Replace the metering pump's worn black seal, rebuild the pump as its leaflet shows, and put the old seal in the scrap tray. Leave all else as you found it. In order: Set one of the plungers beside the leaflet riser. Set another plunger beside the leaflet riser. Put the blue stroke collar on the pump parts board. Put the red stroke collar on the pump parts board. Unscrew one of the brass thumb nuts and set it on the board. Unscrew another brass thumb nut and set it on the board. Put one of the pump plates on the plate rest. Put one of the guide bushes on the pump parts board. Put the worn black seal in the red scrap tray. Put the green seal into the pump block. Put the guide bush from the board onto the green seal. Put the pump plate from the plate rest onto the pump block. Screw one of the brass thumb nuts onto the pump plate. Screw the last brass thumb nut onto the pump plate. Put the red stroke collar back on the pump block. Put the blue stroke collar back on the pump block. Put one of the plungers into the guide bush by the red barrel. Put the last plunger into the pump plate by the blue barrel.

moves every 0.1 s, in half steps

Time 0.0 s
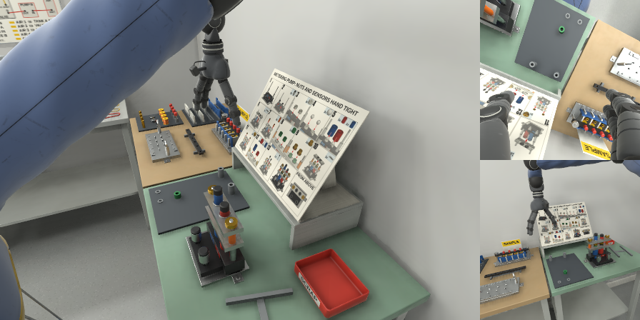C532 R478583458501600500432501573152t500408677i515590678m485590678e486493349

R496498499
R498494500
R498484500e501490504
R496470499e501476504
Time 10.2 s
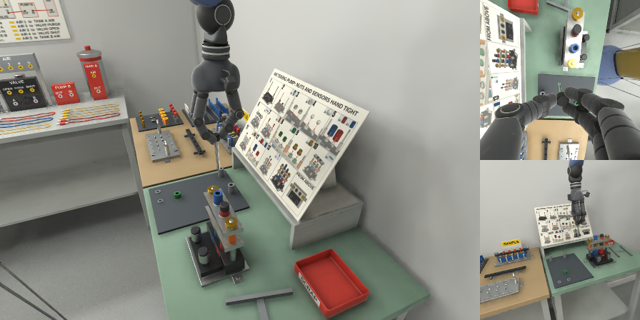C532 R483578407496600497408495461009t500484676i515517678m485515678e501459305

R490550592e504530594
R490550592e502532594
R490550594e500534593
R490550594e496536593
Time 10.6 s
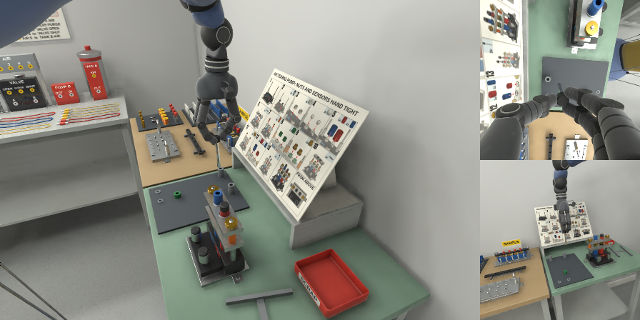C532 R481590428496600497408495461009t500484676i515517678m485515678e501465328

R490550592e493540590
R491548588e489542585
R492544582e489540577
R493534562e489532561
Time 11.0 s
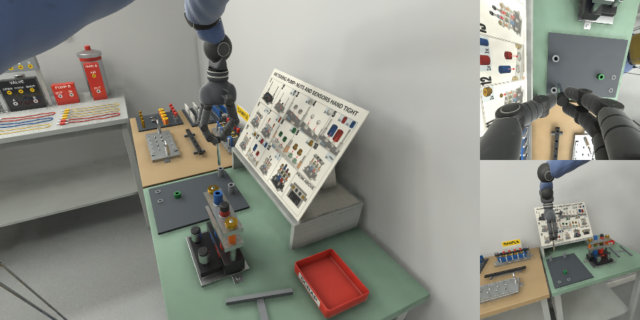C532 R479601448495600497408495461009t500484676i515517678m485515678e497473348

R495522542
R497508520
R497500506
hold
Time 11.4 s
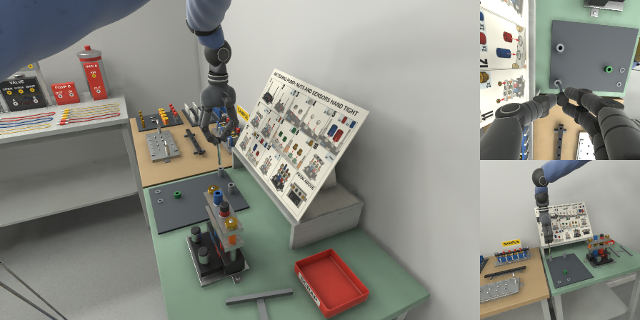C532 R479604453496600498408495461009t500484676i515517678m485515678e496475353

hold
R502514502
R504530503
R502540502500500502500
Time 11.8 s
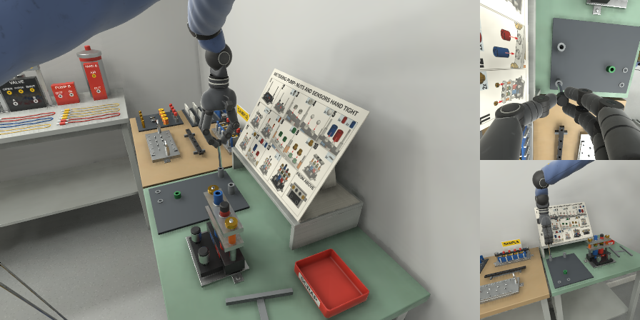C532 R480607454496600498408496461009t500484676i515517678m485515678e497478354

R498540500
R496538499
R496530499
R496518499
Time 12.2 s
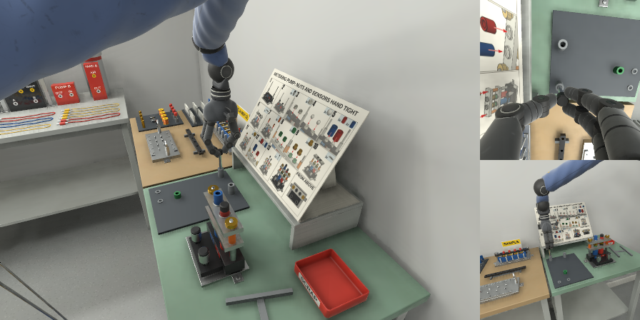C532 R480616454495600498408495461009t500484676i515517678m485515678e499484356

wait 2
Rt500506498i500494498m500495498
Rt500502499i500498499m500498499
Rt500499500i500501500m500501500
Rt500498500i500502500m500502500
Rt500497500i500503500m500504500
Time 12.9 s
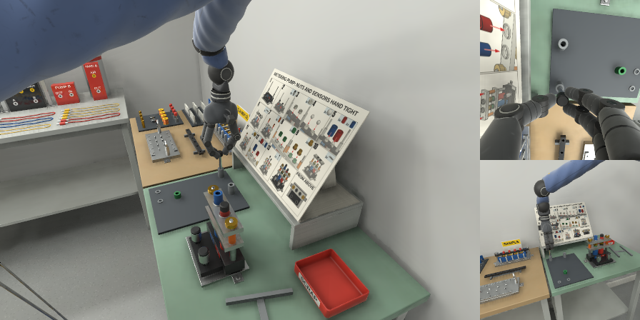C532 R480617454495600498408495461012t500482676i515518678m485516678e499484356

Rt500497500i500503500
Ri500503500m500503500
Rt500498500i500501500
hold
hold
Rt500499500
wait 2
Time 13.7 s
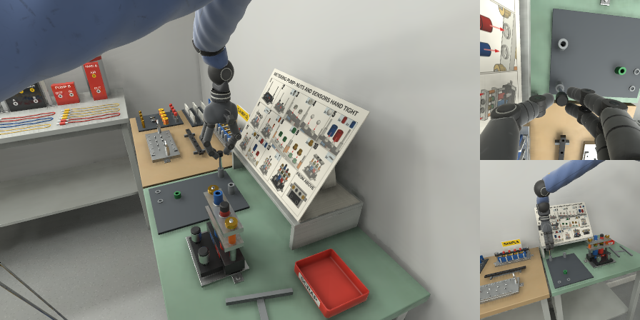C532 R480617454495600498408495461020t500478677i515521678m485520678e499484356

R498478498t500497500i500503500m500503500e494486499
R498458489
R500450464i500502500
R503456436
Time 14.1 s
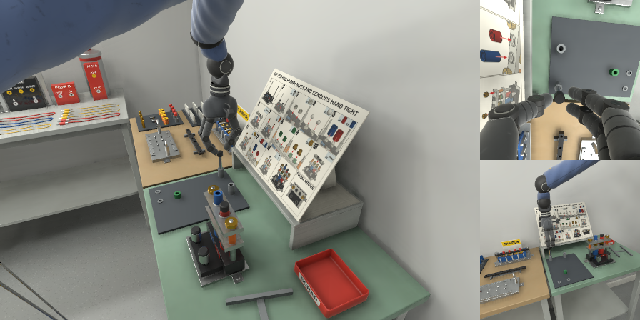C532 R480610450495600498408495461025t500476677i515523678m485523678e499479351

R506464416
R508472404
R509474398498500500500e522480410
R508474398e516478407
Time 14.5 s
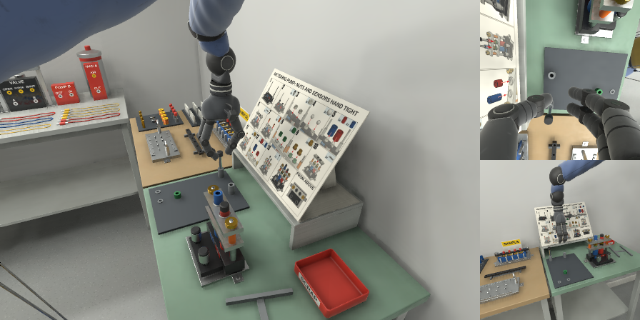C532 R483604429496600499408496461026t500475677i515523678m485523678e504474331

R505472399498500500500e514484407
R508474398e515492401
R510474398e511492398
R508474398e508496398
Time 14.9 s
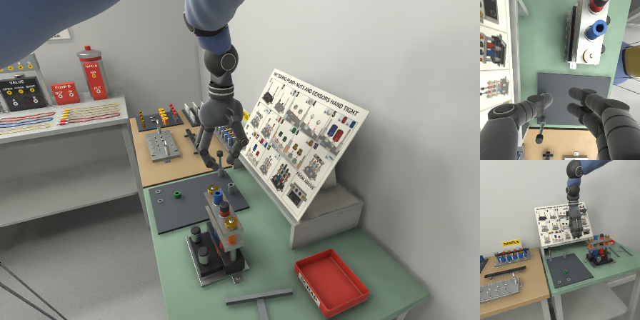C532 R485599407496600499408496461026t500475677i515523678m485523678e507470307

R508472398e504498395
R508474398e500500394
R508474398e496504394
R509474400498500500500e492508393
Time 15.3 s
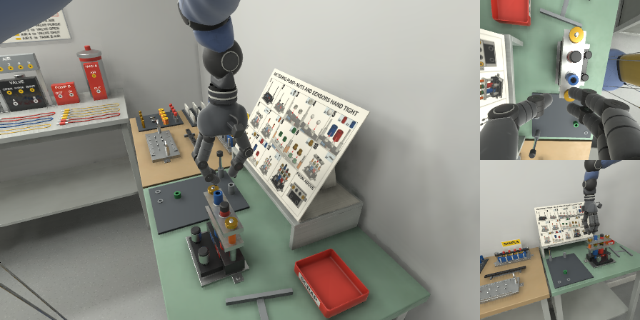C532 R487594387496600499408496461026t500475677i515523678m485523678e506470283

R507478414e492512405
R504484430e493514426
R504502456e497514457
R499516480
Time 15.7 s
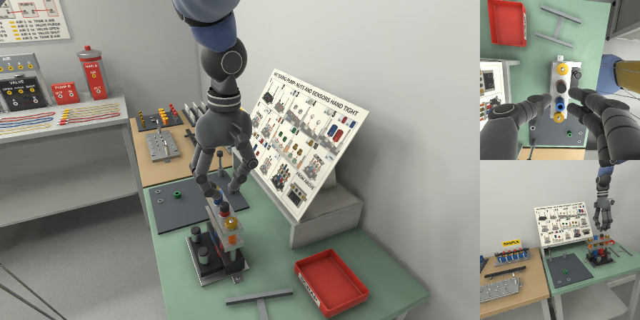C532 R489591368496600500408496461026t500475677i515523678m485523678e505472266

R499514494
hold
hold
R496496499
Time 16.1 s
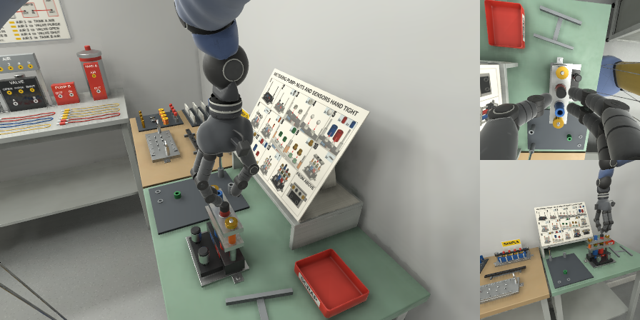C532 R489593367496600499408496461026t500475677i515523678m485523678e505473265

R496500499
R496512501
R496528501t500504500i500496500m500496500
R498534500t500505500i500495500
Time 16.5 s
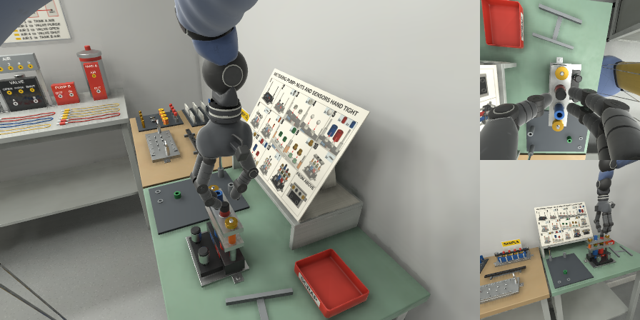C532 R489596367496600498408496461024t500476677i515523678m485523678e506475267

R498528500t500505500i500495500m500495500
R496514499t500505500i500495500m500495500
R496502499t500505500i500495500m500495500
Rt500505500i500495500m500495500
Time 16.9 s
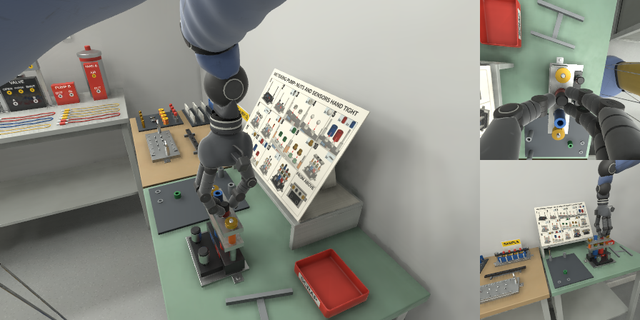C532 R489601367496600498408496461013t500482677i515517678m485517678e507477267

Rt500499500i500501500m500499500
Rt500504498i500497499m500498499
Rt500508497i500494498m500495498
R496494499t500508497i500494498
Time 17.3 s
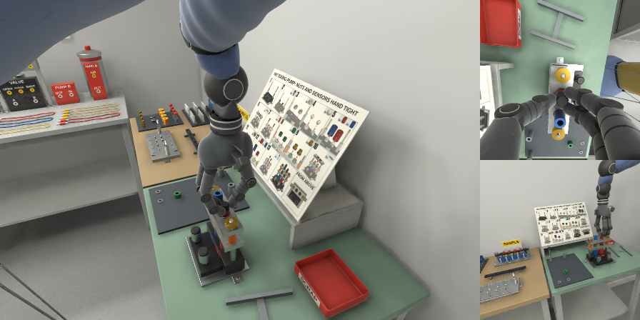C532 R489601367496600499408496461010t500483676i515516678m485516678e507477267

R496476499
R496454501i500494497e488480490
R498432502i500494498e482468485
R498418502m500495498e481468482
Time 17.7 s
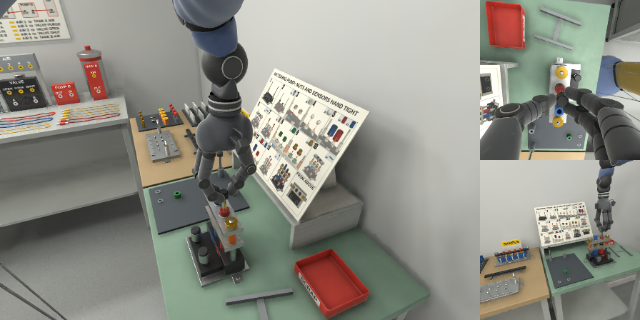C532 R489592367496600499408496461010t500483676i515516678m485516678e505473265

R498412502t500508497i500493498m500494498e479468482
R498412502t500509496i500492497m500493497e478468486
R496420511e482468499
R498436524e487470516
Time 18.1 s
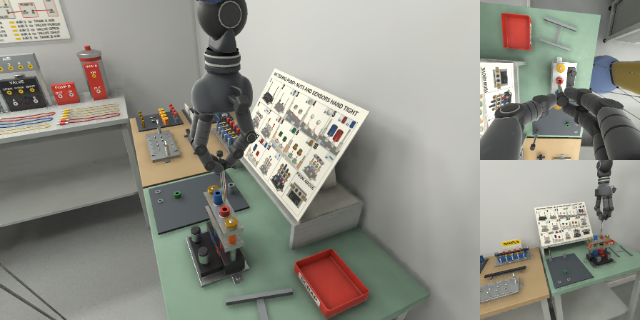C532 R489572369496600499408496461009t500484676i515516678m485515678e500465262

R498470546e498478544
R497504566e508490568
R498532583e516500586
R499546589
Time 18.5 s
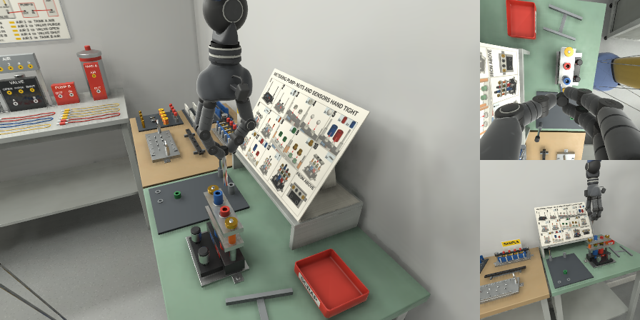C532 R489575384496600498408495461009t500484676i515516678m485515678e501460277

R498550591
R497550591
R496548593e512520595
R498550593e508522597
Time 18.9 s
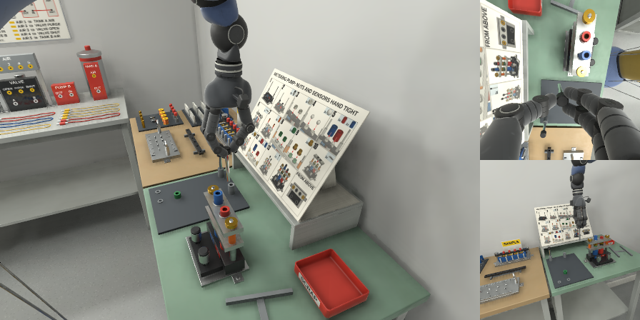C532 R490585402496600497408495461009t500484676i515516678m485515678e504463301

R498550593
R498550591
R498548585
R497546575
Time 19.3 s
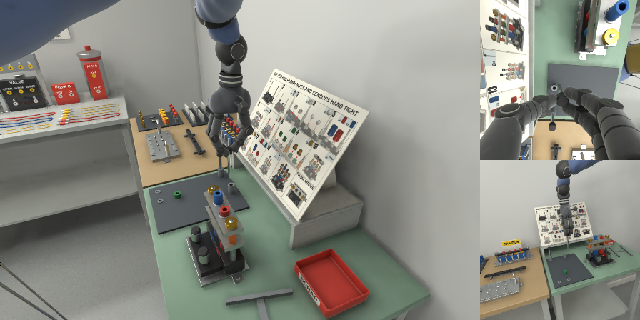C532 R490598424495600497408495461009t500484676i515516678m485515678e504470322

R497540550e501528551
R498534524
R497518506
R498504500
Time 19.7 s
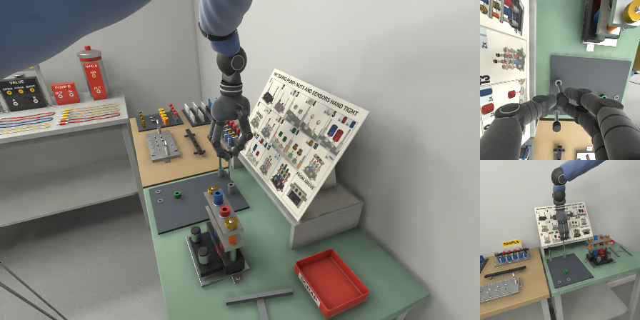C532 R490604430496600498408495461009t500484676i515516678m485515678e504474330

hold
hold
hold
hold
R498512500
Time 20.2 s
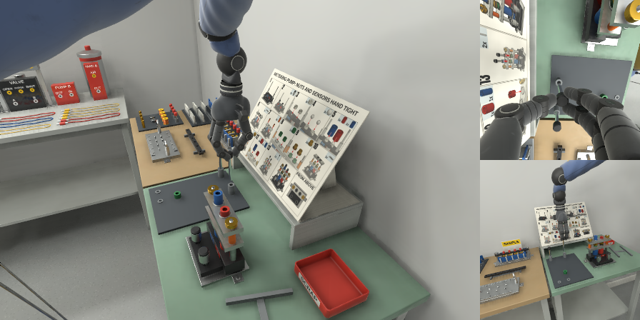C532 R490605430496600499408496461009t500484676i515516678m485515678e504474330

R500530500
R500540500
R498540500
R496536499
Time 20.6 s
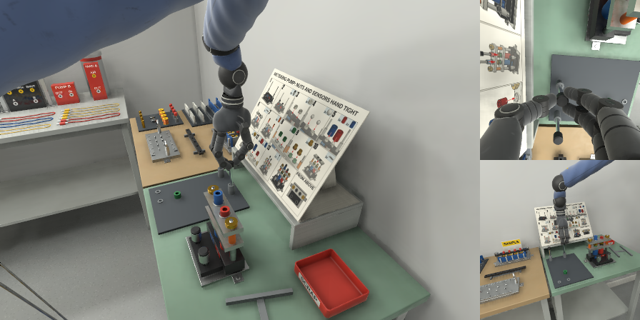C532 R490614430496600498408496461009t500484676i515516678m485515677e506479332

R496530499e504518511
R496516499
hold
hold
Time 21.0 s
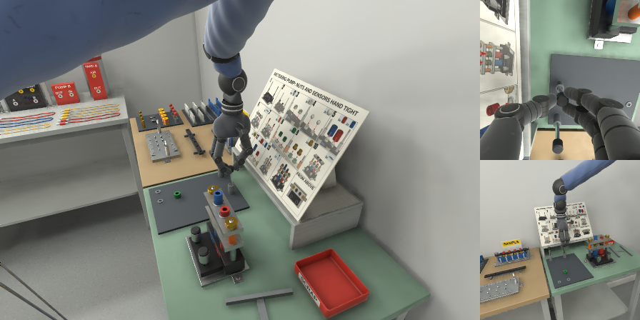C532 R490617430496600499408496461009t500484676i515516678m485515677e506481333

R498498500
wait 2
Rt500504499i500496499m500497499
Rt500501500i500499500m500499500
Rt500498500i500502500m500502500
Rt500497500i500503500m500503500
Rt500497500i500504500m500504500
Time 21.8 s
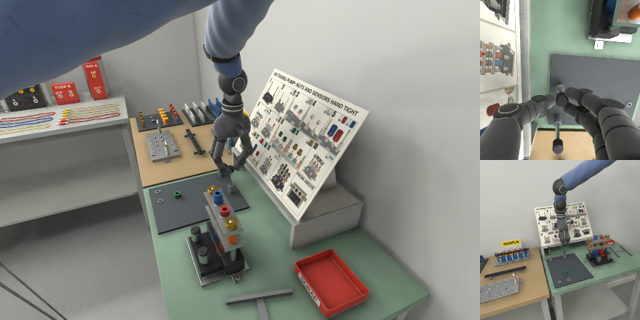C532 R490617430496600499408496461015t500481676i515518678m485517678e507481333

hold
hold
Rt500499500m500501500
Rt500498500m500501500
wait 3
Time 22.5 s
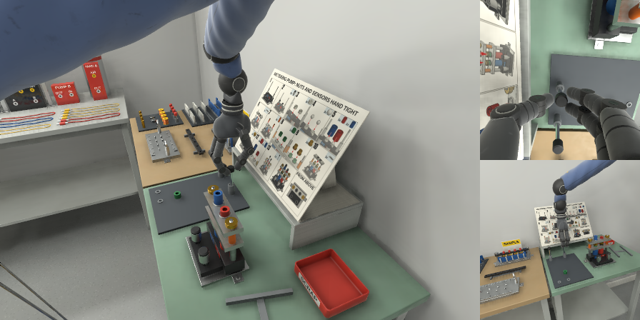C532 R490617430496600499408496461020t500478677i515521678m485520678e507481333

R497476495t500497500i500503500m500503500
R496456487
R492444462
R491446436
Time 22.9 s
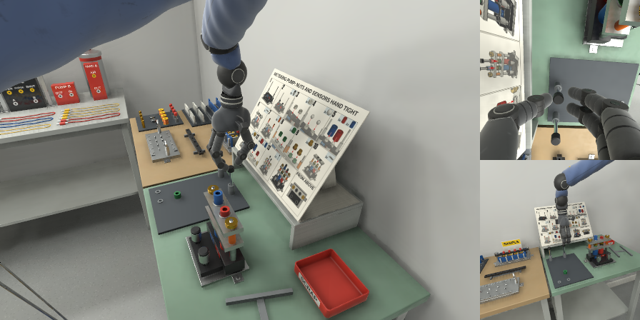C532 R490610426496600499408496461025t500475677i515523678m485523678e506477327

R488450415e504470417
R486456402498500502500
R487458400
R487458400
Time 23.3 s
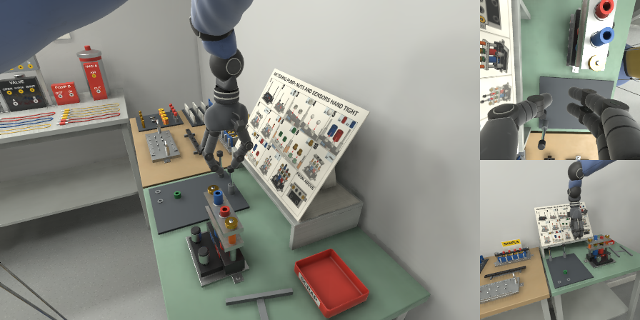C532 R488600405496600499408496461026t500475677i515523678m485523678e507471306

R487458398e498488396
R486460402e493490397
R486464414e493496412
R490474429e494500428
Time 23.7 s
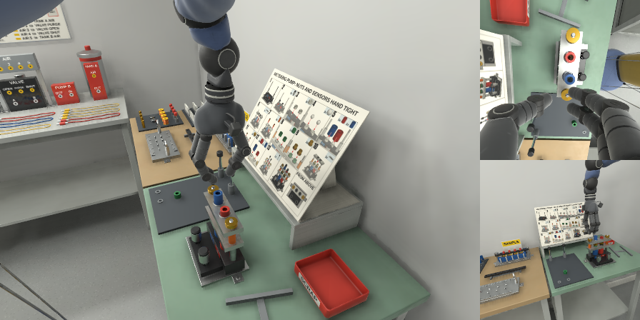C532 R485592384496600500408496461026t500475677i515523678m485523678e506469283

R494496454
R496514479
R497514493
hold
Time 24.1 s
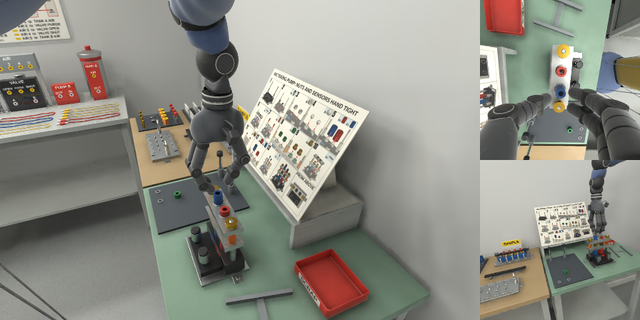C532 R485593377496600498408495461026t500475677i515524678m485523678e506470277

hold
hold
hold
R496508501
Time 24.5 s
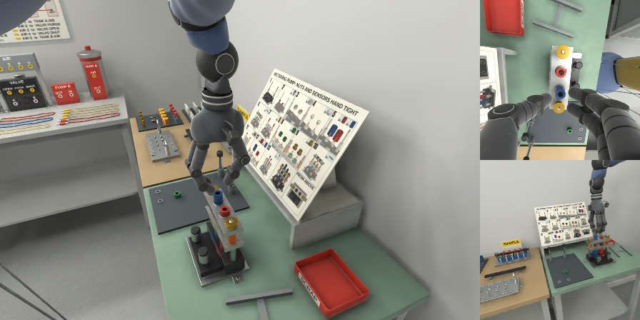C532 R485593377496600498408495461026t500475677i515524678m485523678e506470277

R496520501
R498526502
R498526502t500504500i500495500m500496500
R496524499t500505500i500494500m500495500
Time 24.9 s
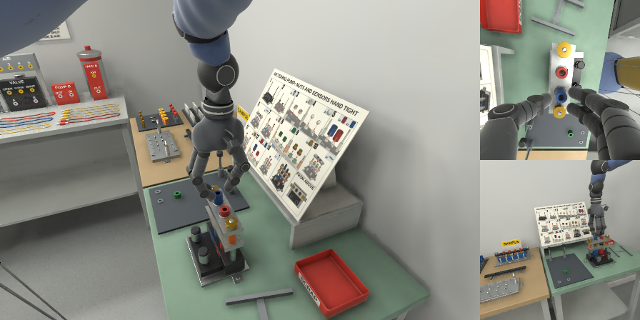C532 R485599377495600498408495461025t500476677i515523678m485523678e508473279

R496520499t500505500i500494500e513530498
Rt500505500i500494500m500495500e514534492
R498500500t500505500i500494500m500495500
Rt500505500i500494499m500495500e505516493
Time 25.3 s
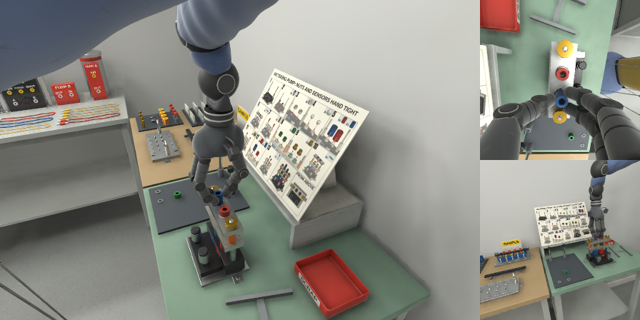C532 R485602377496600498408495461013t500482677i515516679m485517678e510478279

Rt500501500i500498499m500499500
Rt500504498i500496498m500498499
Rt500508496i500493497m500495498
R496496499t500511495i500491496m500493497
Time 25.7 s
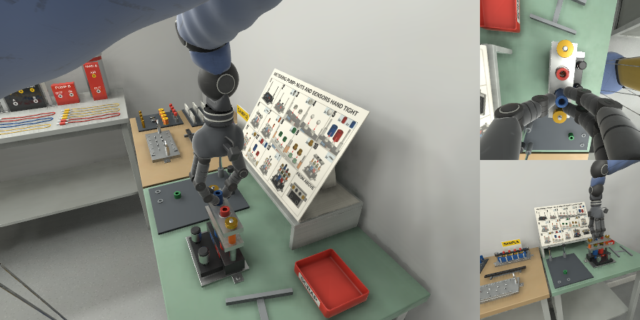C532 R485602377496600498408495461011t500483677i515515678m485516678e510479279

R496476499t500510496i500491497
R495456503
R489446514
R479450529
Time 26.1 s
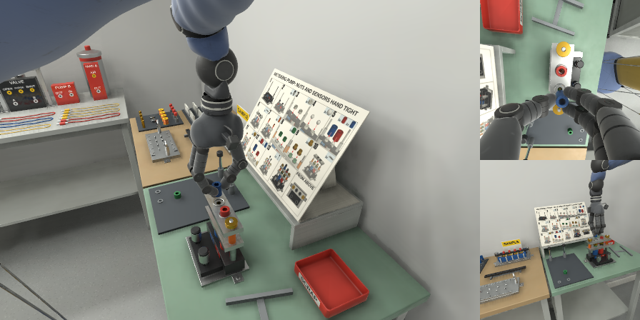C532 R484594378496600498408495461009t500483676i515515678m485515677e509476278

R467478551e497478554
R456512567e502490582
R450532579e505504598
R447542582e507516599
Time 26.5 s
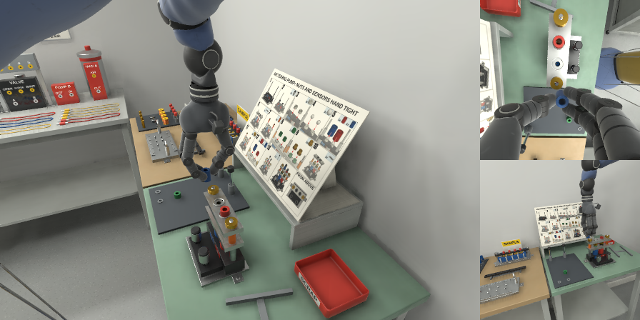C532 R476595392496600497408495461009t500483676i515515678m485515677e508472296

R446552578e505524600
R449560572e503532600
R457572562e507546588
R465586551e509556577
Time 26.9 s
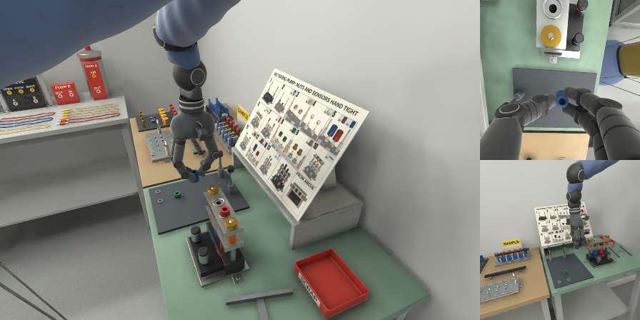C532 R465609408496600497408495461009t500483676i515515678m485515677e508478320

R476594534e512564559
R486592520e513566541
R491572507e512554522
R496550499e511540508
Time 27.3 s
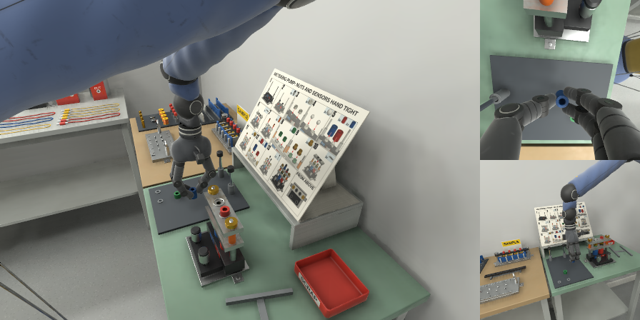C532 R462627414495600497408495461009t500483676i515515678m485515677e510490332

R498524498
hold
hold
R498506502
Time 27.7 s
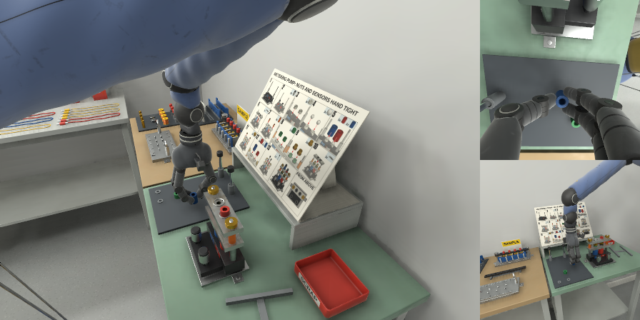C532 R462632414496600498408495461009t500483676i515515678m485515677e511492332

R498516502
R498518502
R496514499
R496508499
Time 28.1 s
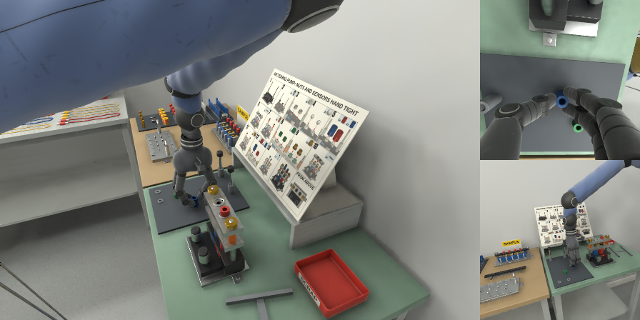C532 R462636414495600498408495461009t500483676i515515678m485515677e511495333

hold
hold
Rt500507498i500493498m500496499
Rt500502499i500498499m500499499
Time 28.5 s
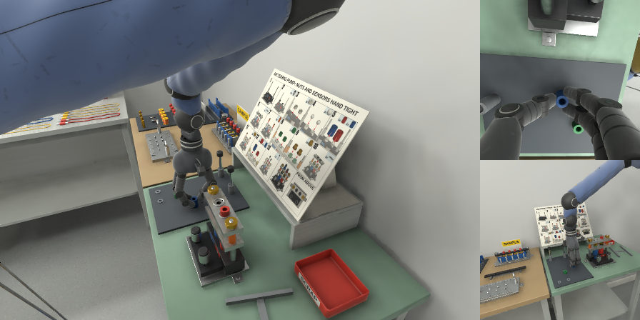C532 R462636414496600498408495461009t500483676i515515679m485515677e511496333

Rt500499500i500501500m500501500
Rt500498500i500502500m500502500
Rt500497500i500503500m500503500
Rt500497500i500503500m500504500
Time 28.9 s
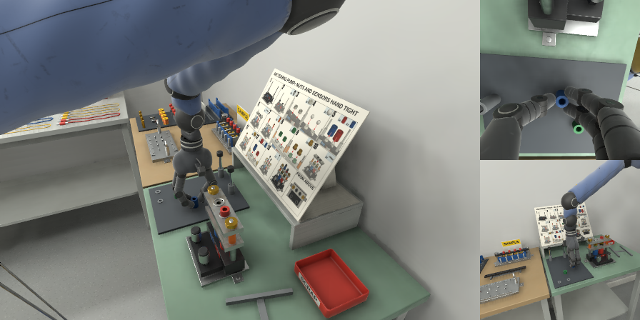C532 R462636414496600498408495461014t500481677i515517679m485517678e511496333

Ri500503500
Ri500503500
hold
Rt500499500m500501500
hold
Ri500500499
hold
